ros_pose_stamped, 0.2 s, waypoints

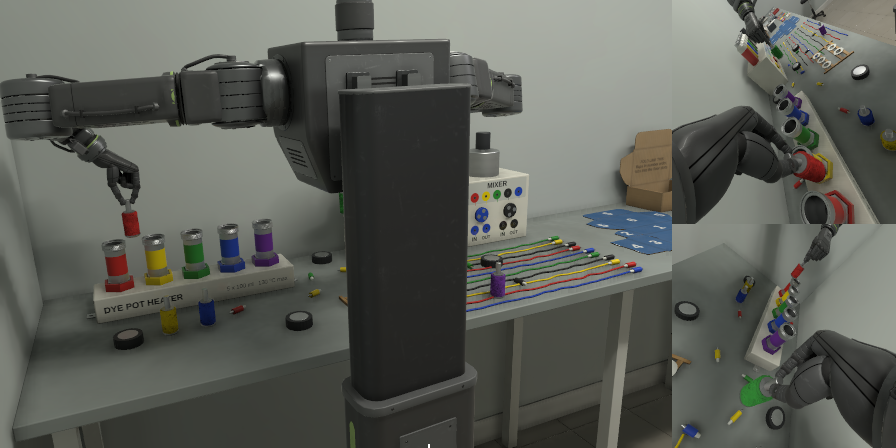R 413 -140 260, -1 -1 -100, 30 95 -1, 2, tips 13 28 104, 13 48 105, 5 38 53, -9 35 47, -18 35 43. L 462 369 273, 0 -1 -100, -12 99 -1, 2, tips 13 -29 104, 13 -48 105, 5 -38 53, -9 -36 47, -18 -36 43. Base. Camera -825 452 528, 88 -40 -27, -43 -90 -4
right_pose: {position: {x: 0.4135, y: -0.1403, z: 0.2600}, orientation: {x: -0.151, y: -0.988, z: 0.004, w: 0.003}}
right_gripper: {position: 0.0020}
right_thumb: {thumb_x: 0.0126, thumb_y: 0.0280, thumb_z: 0.1039}
right_index: {index_x: 0.0134, index_y: 0.0475, index_z: 0.1053}
right_middle: {middle_x: 0.0055, middle_y: 0.0378, middle_z: 0.0529}
right_ring: {ring_x: -0.0088, ring_y: 0.0351, ring_z: 0.0471}
right_little: {little_x: -0.0183, little_y: 0.0348, little_z: 0.0429}
left_pose: {position: {x: 0.4623, y: 0.3688, z: 0.2729}, orientation: {x: 0.062, y: -0.998, z: 0.005, w: 0.002}}
left_gripper: {position: 0.0017}
left_thumb: {thumb_x: 0.0125, thumb_y: -0.0287, thumb_z: 0.1045}
left_index: {index_x: 0.0134, index_y: -0.0478, index_z: 0.1051}
left_middle: {middle_x: 0.0052, middle_y: -0.0381, middle_z: 0.0530}
left_ring: {ring_x: -0.0087, ring_y: -0.0360, ring_z: 0.0470}
left_little: {little_x: -0.0183, little_y: -0.0355, little_z: 0.0425}
base: {forward: 0.0000, left: 0.0000, turn_left: 0.000}

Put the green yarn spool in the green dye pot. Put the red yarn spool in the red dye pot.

right_pose: {position: {x: 0.4276, y: -0.0720, z: 0.2705}, orientation: {x: -0.220, y: -0.976, z: 0.001, w: -0.002}}
right_gripper: {position: 0.0000}
right_thumb: {thumb_x: 0.0135, thumb_y: 0.0360, thumb_z: 0.1014}
right_index: {index_x: 0.0148, index_y: 0.0392, index_z: 0.1020}
right_middle: {middle_x: 0.0054, middle_y: 0.0378, middle_z: 0.0527}
right_ring: {ring_x: -0.0090, ring_y: 0.0353, ring_z: 0.0470}
right_little: {little_x: -0.0178, little_y: 0.0344, little_z: 0.0432}
left_pose: {position: {x: 0.4943, y: 0.4051, z: 0.2708}, orientation: {x: 0.101, y: -0.995, z: 0.002, w: 0.000}}
left_gripper: {position: 0.0000}
left_thumb: {thumb_x: 0.0135, thumb_y: -0.0369, thumb_z: 0.1020}
left_index: {index_x: 0.0144, index_y: -0.0398, index_z: 0.1022}
left_middle: {middle_x: 0.0052, middle_y: -0.0375, middle_z: 0.0531}
left_ring: {ring_x: -0.0090, ring_y: -0.0354, ring_z: 0.0477}
left_little: {little_x: -0.0180, little_y: -0.0355, little_z: 0.0424}
